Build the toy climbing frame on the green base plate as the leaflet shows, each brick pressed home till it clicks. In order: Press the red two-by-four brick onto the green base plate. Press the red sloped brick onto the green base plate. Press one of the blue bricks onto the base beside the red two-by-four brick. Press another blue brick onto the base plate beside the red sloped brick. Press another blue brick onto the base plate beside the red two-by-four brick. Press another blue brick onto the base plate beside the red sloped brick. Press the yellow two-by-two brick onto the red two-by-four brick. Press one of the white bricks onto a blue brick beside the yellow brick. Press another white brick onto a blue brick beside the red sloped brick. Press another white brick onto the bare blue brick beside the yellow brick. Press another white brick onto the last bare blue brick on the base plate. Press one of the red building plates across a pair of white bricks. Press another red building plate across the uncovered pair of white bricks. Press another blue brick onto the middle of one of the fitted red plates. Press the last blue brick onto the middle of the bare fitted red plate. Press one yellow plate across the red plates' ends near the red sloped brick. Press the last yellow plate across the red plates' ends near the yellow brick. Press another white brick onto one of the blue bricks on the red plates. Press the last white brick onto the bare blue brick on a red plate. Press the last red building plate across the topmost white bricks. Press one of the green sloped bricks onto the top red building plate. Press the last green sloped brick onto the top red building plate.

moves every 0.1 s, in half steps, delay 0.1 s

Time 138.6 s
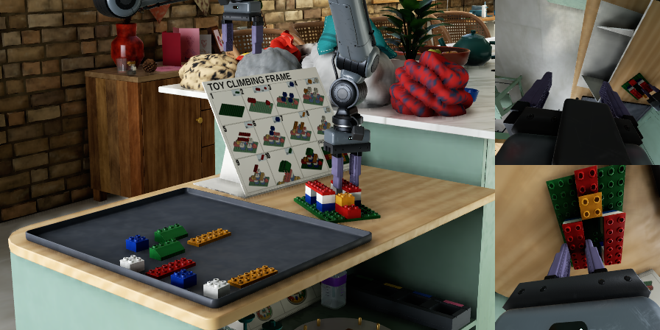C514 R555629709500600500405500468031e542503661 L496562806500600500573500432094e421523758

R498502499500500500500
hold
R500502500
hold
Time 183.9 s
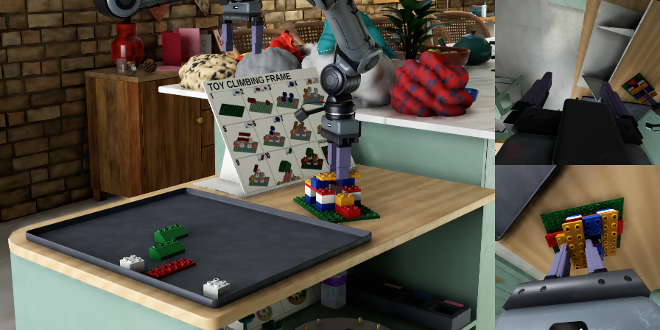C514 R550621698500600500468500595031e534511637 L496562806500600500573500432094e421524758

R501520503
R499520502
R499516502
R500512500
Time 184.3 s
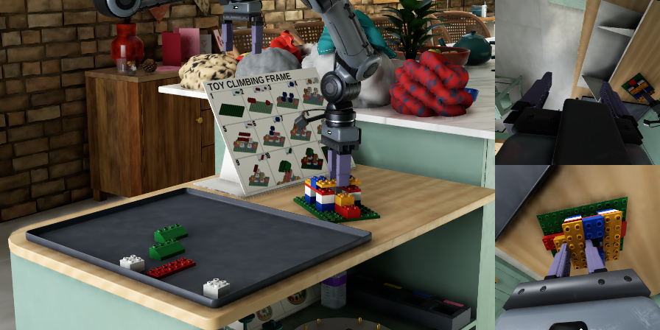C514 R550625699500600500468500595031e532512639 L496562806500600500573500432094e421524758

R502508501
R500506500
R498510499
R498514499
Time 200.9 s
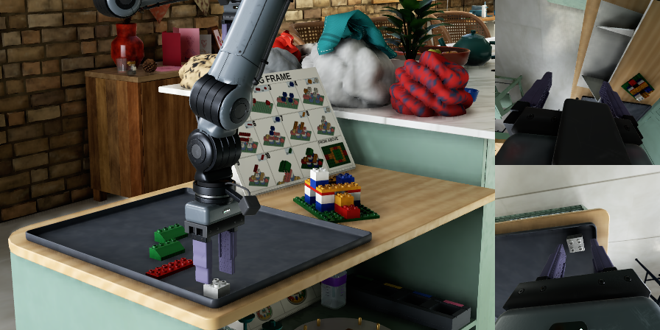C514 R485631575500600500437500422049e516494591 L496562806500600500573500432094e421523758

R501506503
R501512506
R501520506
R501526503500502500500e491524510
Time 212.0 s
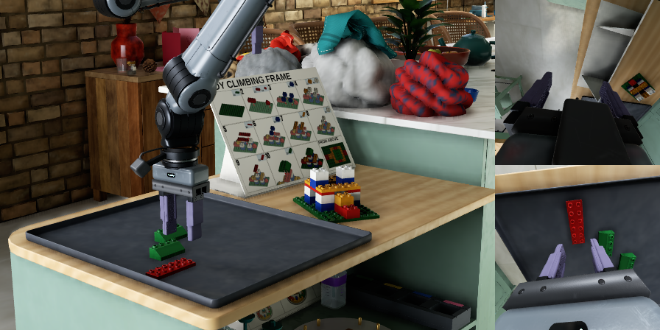C514 R466627606500600500422500562049e512497591 L496562806500600500573500432094e421523758

R480530477500508500500
R494516491
R501506498
hold
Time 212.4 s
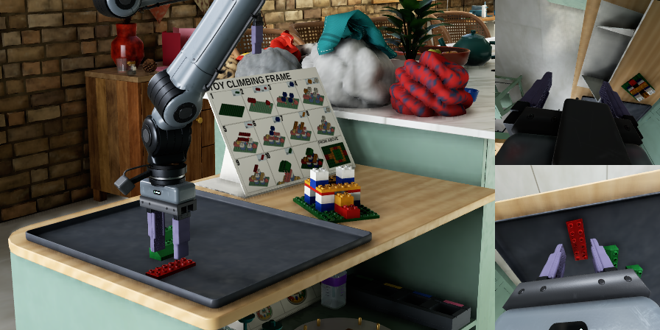C514 R463631603500600500424500565049e508500591 L496562806500600500574500432094e421523758

R499500502
hold
hold
R499508502500502500500
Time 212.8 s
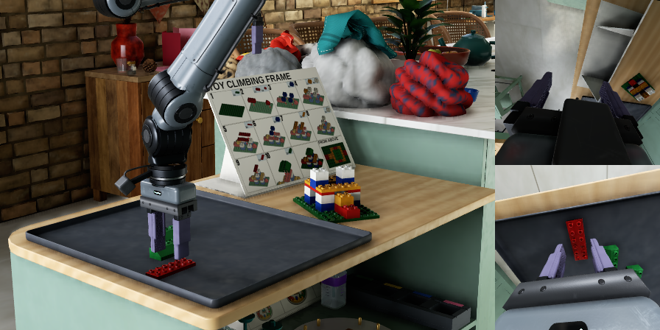C514 R463631603500600500424500565049e508500591 L496562806500600500573500432094e421523758

R499518504
R499528504
R502534501
R502528501
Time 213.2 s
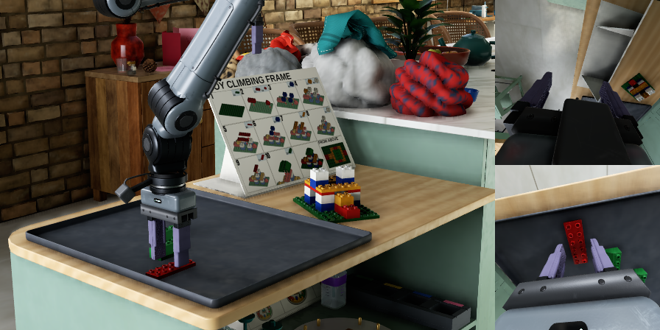C514 R463636604500600500424500565049e506502592 L496562806500600500574500432094e421523758

R500516500
R500506500
hold
R502500501
hold
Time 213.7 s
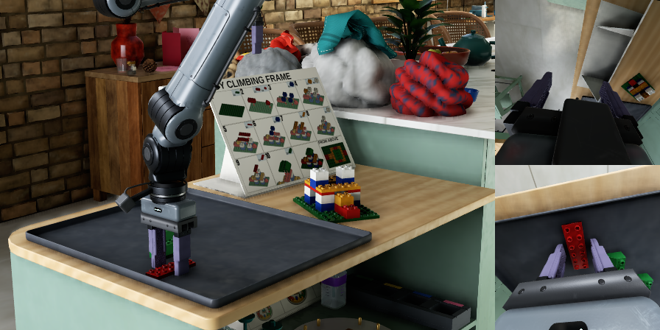C514 R463639604500600500424500565049e504505593 L496562806500600500573500432094e421523758

hold
hold
R500500500500500500472
hold
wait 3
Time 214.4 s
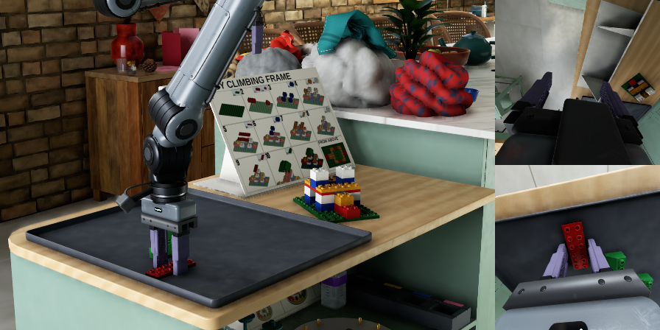C514 R463639604500600500424500565033e504505593 L496562806500600500573500432094e421523758

hold
R500492500
R500474500
R510456509500502500500
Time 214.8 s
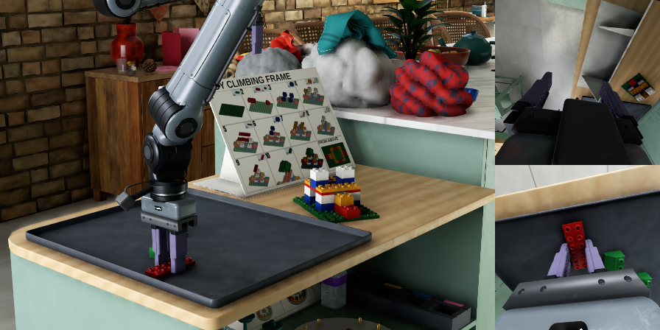C514 R463636604500600500424500565031e505503592 L496562806500600500573500432094e421523758

R526444532500506500500
R545444555500510500500
R558456571500512500500e556466506
R565468580500512500500
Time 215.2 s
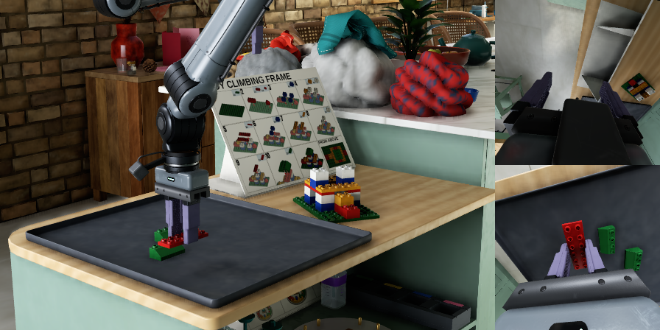C514 R473625615500600500429500570031e516495591 L496562806500600500573500432094e421523758

R567474584500512500500
R567478584500512500500
R568480582500512500500
R568482582500512500500
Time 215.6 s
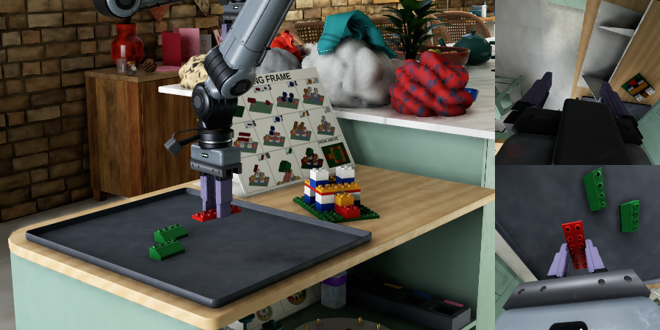C514 R486620632501600500435500576031e522492594 L496562806500600500573500432094e421523758

R569484583499512502500
R568486585499512502500
R567486584502514501500e522512532
R567488584502514501500
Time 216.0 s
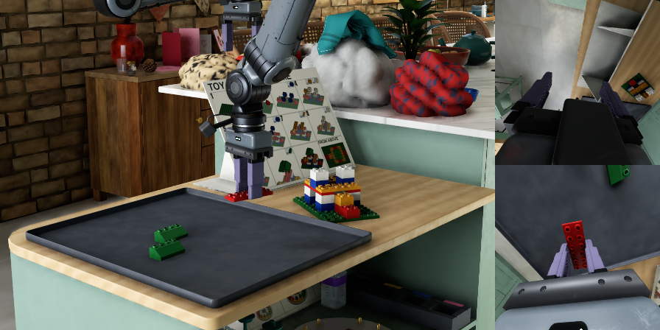C514 R503616652500600500444500583031e529493600 L496562806500600500573500432094e421523758

R569488583500512500500
R568490582498512499500
R567490584500512500500
R567490584500512500500
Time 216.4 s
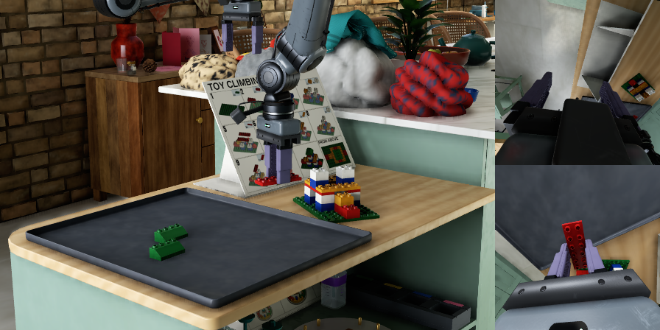C514 R518613671500600500452500588031e531499609 L496562806500600500573500432094e421523758

R568492582498512499500
R567494584500512500500e513532567
R568494585500512500500
R569496583500512500500
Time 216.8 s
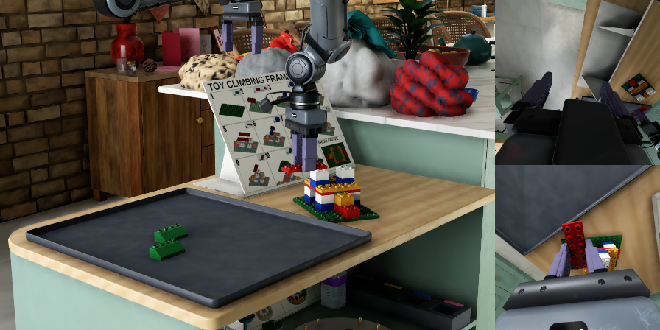C514 R531612688500600500460500592031e533505619 L496562806500600500574500432094e421524758

R566500581500512500500
R555504568500510500500
R540510548500506500500
R523514527
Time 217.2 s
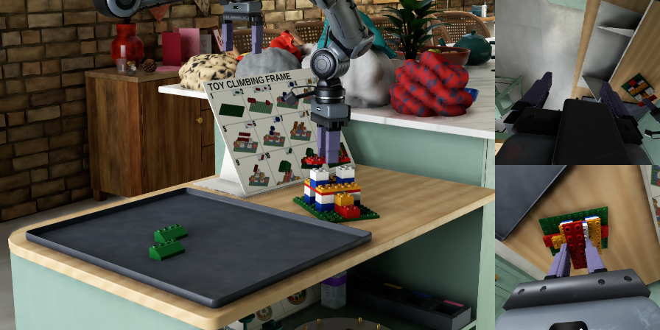C514 R546613705500600500468500595031e534511638 L496562806500600500574500432094e421524758

R508510510
R503506499
R501504498500502500500
hold
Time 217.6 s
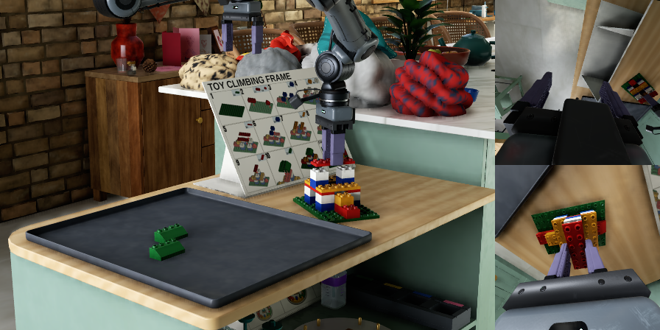C514 R547614706500600500468500595031e534511640 L496562806500600500573500432094e421524758

hold
hold
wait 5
R500506500
R500512500498498499500
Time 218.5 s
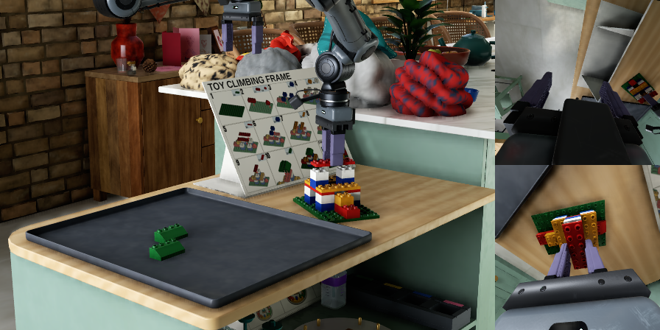C514 R547615706500600500469500595031e534511641 L496562806500600500573500432094e421524758

R498510499
R500508500
R499510497
R498514499
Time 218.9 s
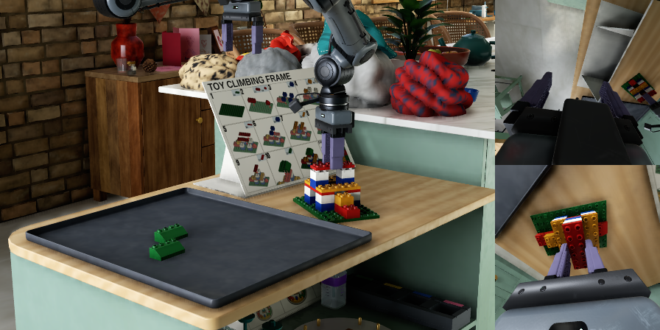C514 R547617706500600499468501595031e533512641 L496562806500600500573500432094e421523758

R497520498
R497524498
R497522498
R497520498
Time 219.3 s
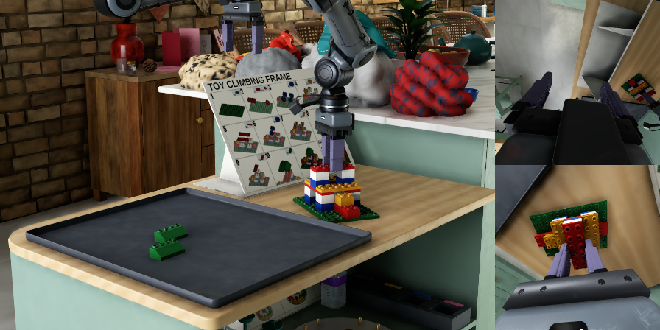C514 R547618706500600499468501595031e533512642 L496562806500600500573500432094e421523758

R498512499
R500504500
R500502500
hold
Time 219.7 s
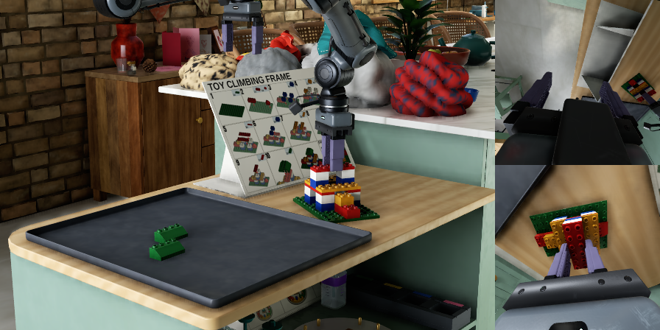C514 R547618706500600499468501595031e533512642 L496562806500600500574500432094e421524758

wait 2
R500500500500500500540
R500500500500500500540
R500500500500500500540
R500500500500500500540
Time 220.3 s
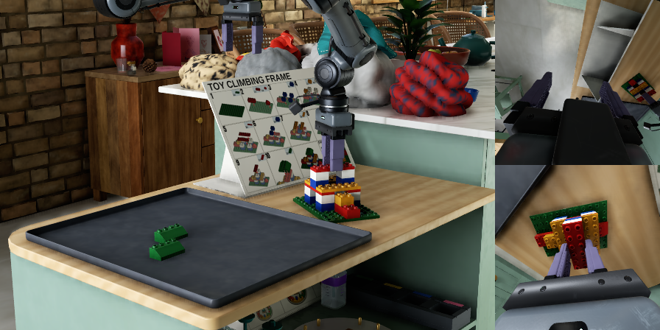C514 R547618706500600499468501595042e533512642 L496562806500600500573500432094e421524758

R500500500500500500531
hold
hold
hold
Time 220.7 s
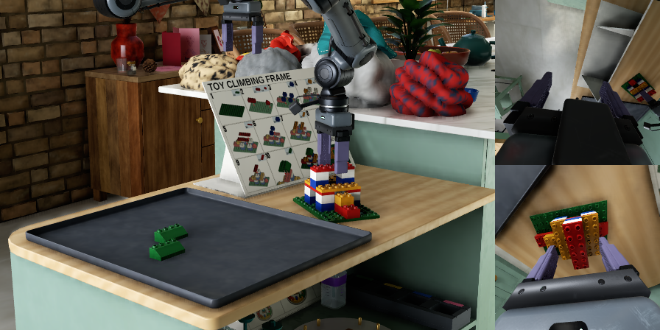C514 R547618706500600499468501595080e533512642 L496562806500600500573500432094e421524758

R500498500
R498486496
R491474492502504501500
R465476469502512501500e501488455
R438482446500518500500
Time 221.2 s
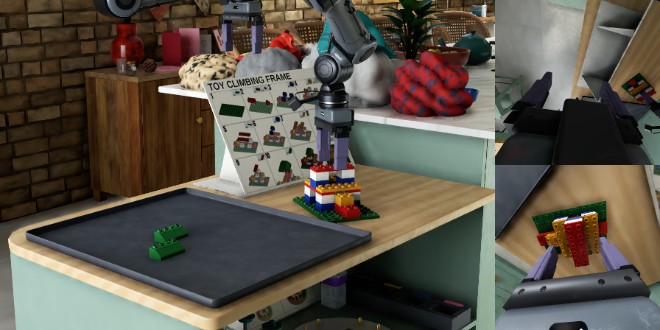C514 R546614706500600500469500595080e533512639 L496562806500600500574500432094e421524758

R425492433500524500500
R423498431500526500500
R420500432500526500500
R420502432500526500500
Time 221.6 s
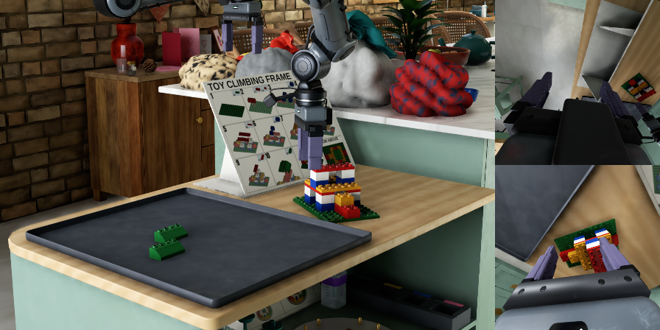C514 R528612690500600500488500599080e529508619 L496562806500600500573500432094e421523758

R422504430500524500500e483478440
R423506431500524500500
R422508430500526500500
R420508432500526500500
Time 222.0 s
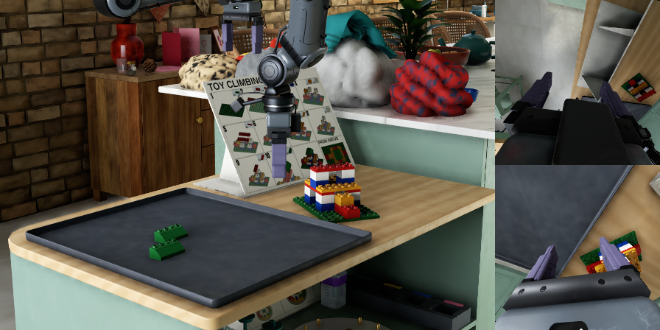C514 R511613675501600500508500600080e524504607 L496562806500600500573500432094e421523758

R420510432502524501500
R423512431500524500500
R422512430500526500500e479482467
R422514433500526500500e479486471
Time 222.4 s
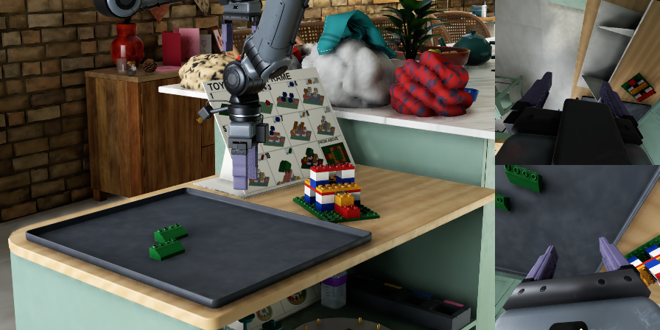C514 R493615659500600500527500596080e519499597 L496562806500600500573500432094e421523758

R425516433500524500500e472494474
R422518433500524500500e464500475
R422520433501526498500e460504478
R425526433501526498500
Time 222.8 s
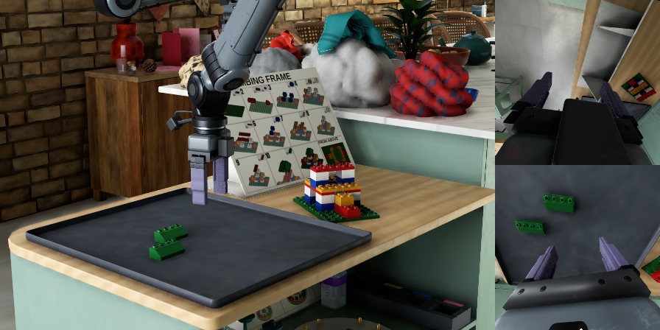C514 R478618646500600499543501590080e513499593 L496562806500600500573500432094e421523758

R427530436500526500500
R432536440500524500500
R448540455501520498500
R467538473500514500500
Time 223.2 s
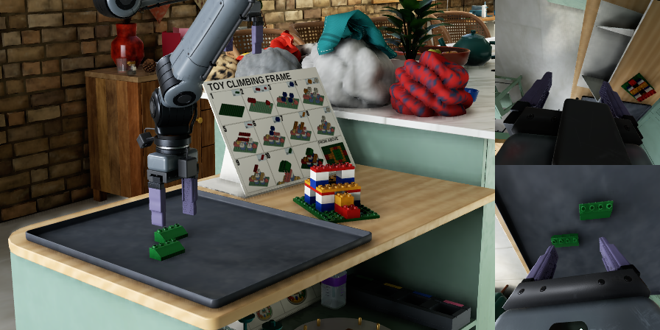C514 R460626630500600500562500579080e499503589 L496562806500600500573500432094e421524758

R486526488
R499512497500502500500
hold
R500500500
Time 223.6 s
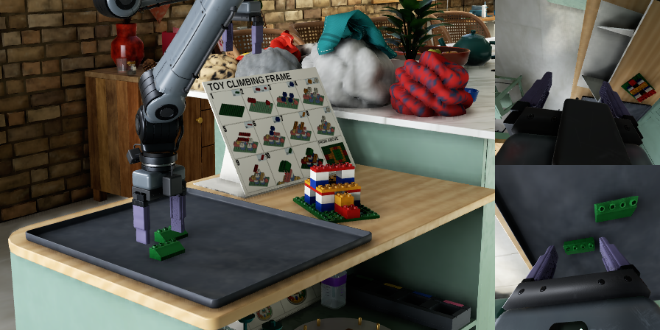C514 R457631627500600500566500575080e496505590 L496562806500600500573500432094e421524758

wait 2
R499506502
R501514503
R501520503
R501524503e497514512
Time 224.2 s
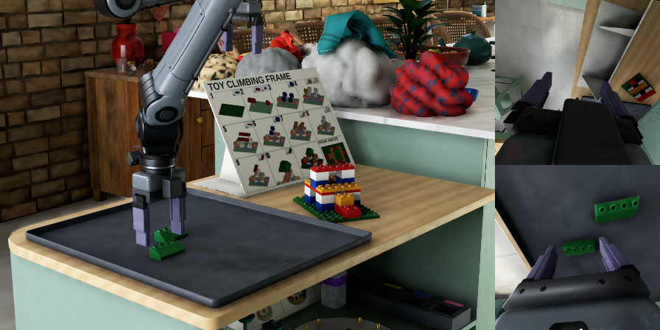C514 R457633627500600500566500576080e495505590 L496562806500600500573500432094e421524758

R499520502e499512512
R500512500
hold
hold
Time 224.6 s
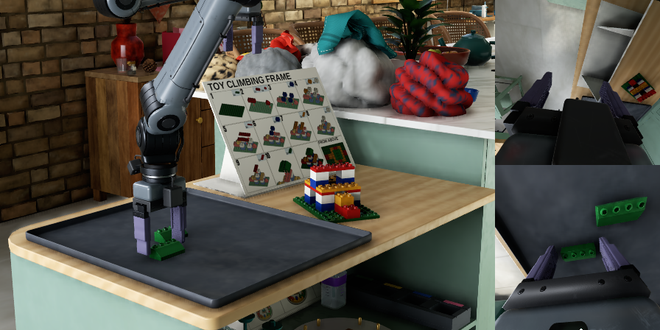C514 R457637628500600500566500576080e494508593 L496562806500600500573500432094e421524758

hold
R500500500500500500473
hold
hold
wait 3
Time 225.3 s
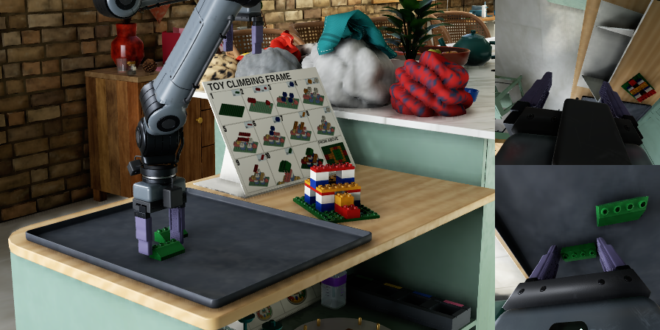C514 R457637628500600500566500576063e494508593 L496562806500600500573500432094e421524758

hold
hold
R500492500
R500476500
R507460504500494500500
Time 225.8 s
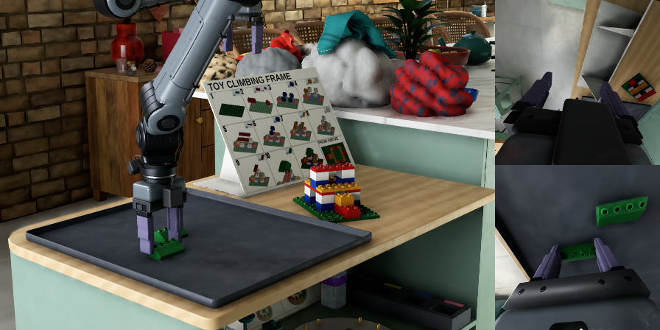C514 R457635628500600500566500576063e495507592 L496562806500600500573500432094e421524758

R519450515500480500500
R529452525500470500500
R536464532500466500500
R539474536500464500500
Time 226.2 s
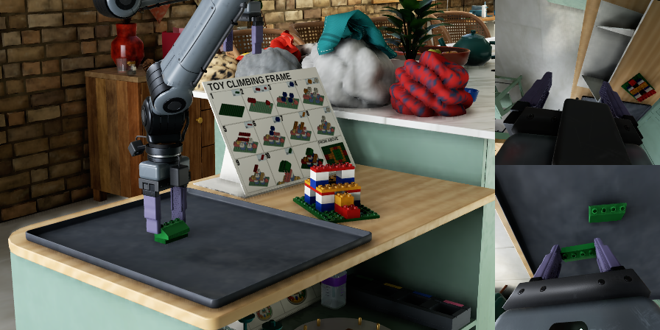C514 R461626631500600500555500584063e501503590 L496562806500600500573500432094e421524758

R542478538500464500500
R544480539500464500500e542492516
R545482537500462500500e543492519
R542486538500462500500
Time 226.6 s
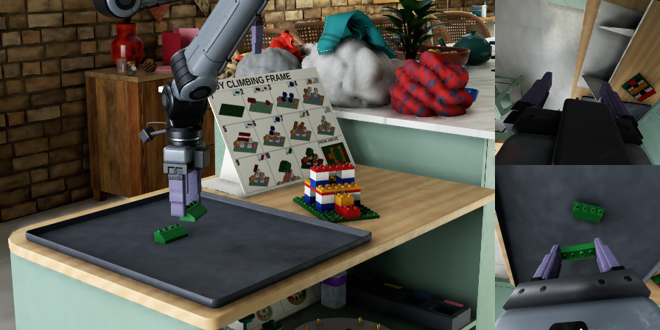C514 R470621639500600500529500596063e510500592 L496562806500600500573500432094e421524758

R542486538500464500500
R544486539499464502500
R546488539499464502500
R545488540500464500500
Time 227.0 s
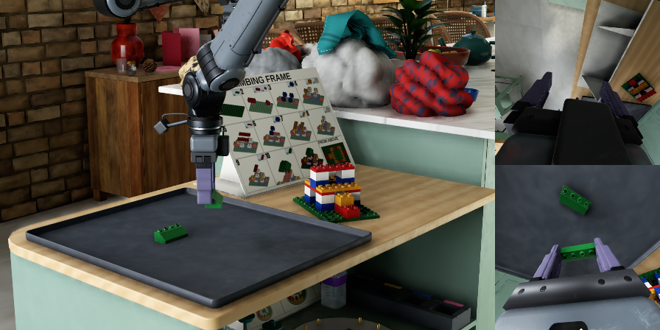C514 R481617649500600500497500600063e519498597 L496562806500600500573500432094e421523758

R544488539500464500500
R546490539500464500500
R546490539500464500500
R544490539500464500500
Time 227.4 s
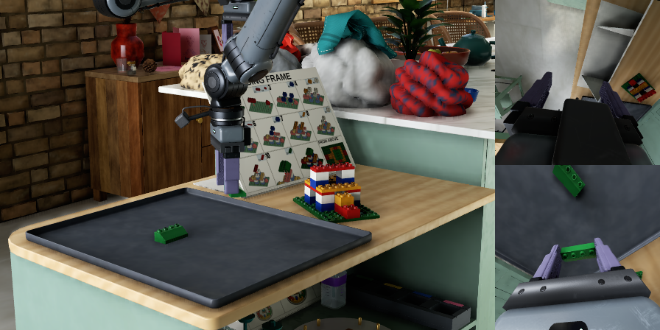C514 R490615656500600500473500596063e523498600 L496562806500600500573500432094e421523758

R544490539499464502500e525502527
R544492539499464502500e526504530
R545492540500464500500
R543492541500462500500
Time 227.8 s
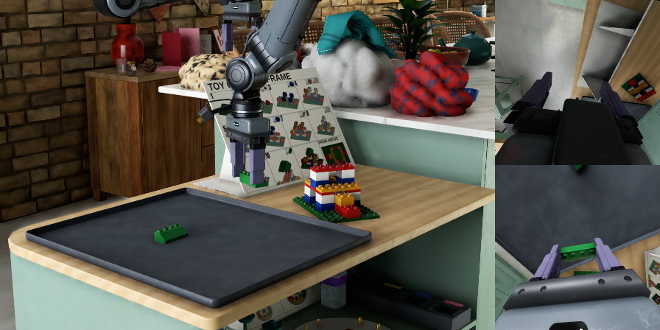C514 R501612666500600500443500583063e529499607 L496562806500600500573500432094e421524758

R544492539500464500500
R546492539500464500500
R546494539500464500500
R544494539500464500500
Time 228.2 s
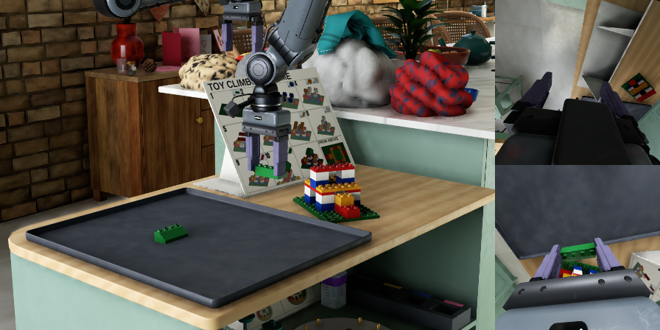C514 R511611675500600500422500563063e533500613 L496562806500600500573500432094e421523758

R544494542500464500500
R545494540500464500500
R545494540500464500500
R545494540500462500500
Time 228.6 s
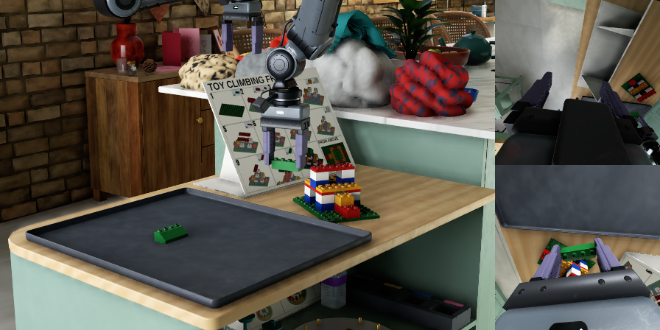C514 R521609684500600500408500539063e536502620 L496562806500600500573500432094e421524758

R545494540500462500500
R544496539500464500500
R545498537500464500500
R545498540500464500500e518496541
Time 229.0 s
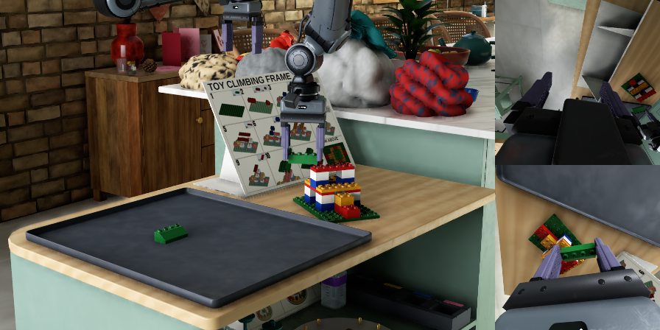C514 R531608693500600500401500510063e539502628 L496562806500600500573500432094e421524758

R545496540500464500500
R545498540499464497500
R545502537499466497500
R536504532500470500500
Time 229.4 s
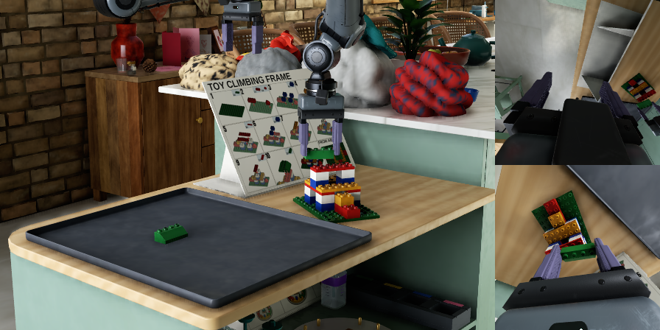C514 R541608702501600500402500482063e542502638 L496562806500600500573500432094e421523758

R529510525500478500500
R516512516500488500500
R506510506
R500506500500498500500
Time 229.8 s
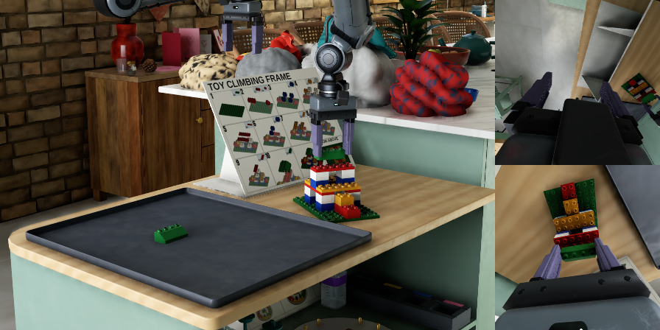C514 R547610707500600500405500469063e543502643 L496562806500600500573500432094e421523758

hold
hold
hold
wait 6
R503506499
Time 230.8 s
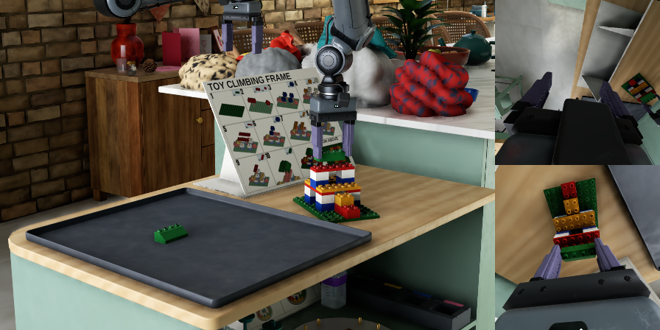C514 R547610707500600500405500468063e543502643 L496562806500600500573500432094e421523758

R503512499
R500512500
R498508499
R498510499
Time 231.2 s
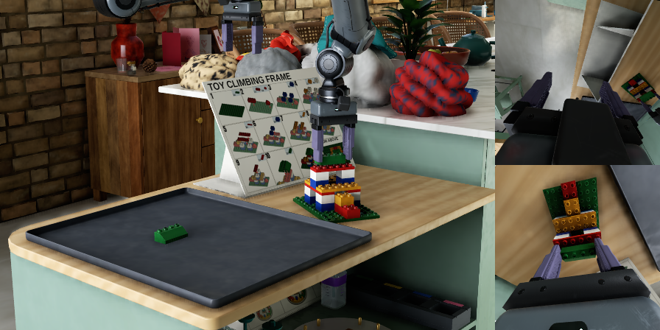C514 R547613706500600500405500468063e542503644 L496562806500600500573500432094e421523758

R498512499
R498514499
R497518498
R497514498500502500500
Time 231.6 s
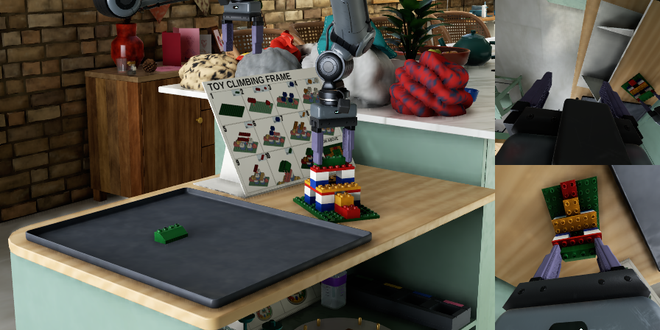C514 R547614707500600500405500468063e542504644 L496562806500600500573500432094e421523758

hold
R498508499
R500502500
R500500500
hold
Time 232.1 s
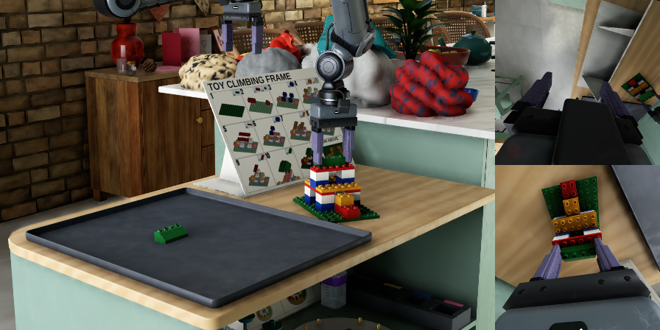C514 R547614707500600500405500468063e542504644 L496562806500600500574500432094e421524758

hold
R500500500500500500517
hold
hold
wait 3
